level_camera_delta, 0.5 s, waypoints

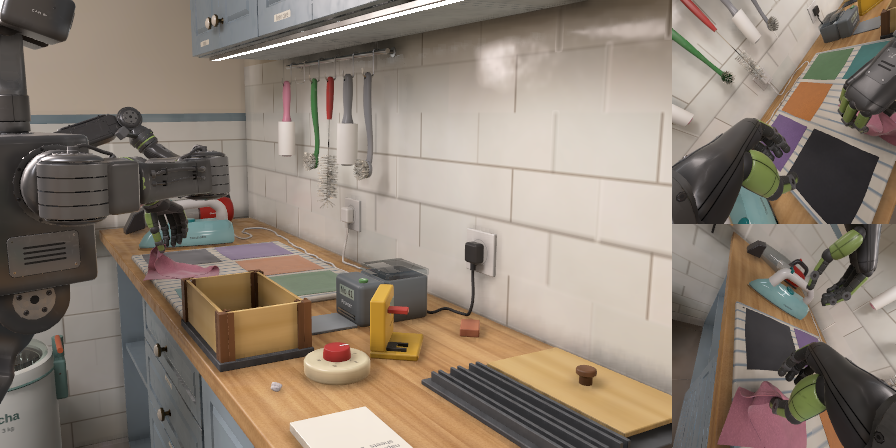R -423 320 1587, 11 99 9, 12 -11 99, 33, tips 15 23 125, 21 70 125, 4 71 125, -13 71 121, -27 73 110. L -442 215 1755, 4 100 1, -100 4 5, 30, tips 15 -24 124, 21 -69 125, 4 -70 125, -12 -70 122, -28 -72 109. Base. Camera 406, 0 17 99, 100 1 0

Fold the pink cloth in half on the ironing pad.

R533465486499509507501t500500500i500501500m500500500r500500500l500499500 L500500500500500500501t500500500i500500500m500500500r500499500l500500500 B500500500
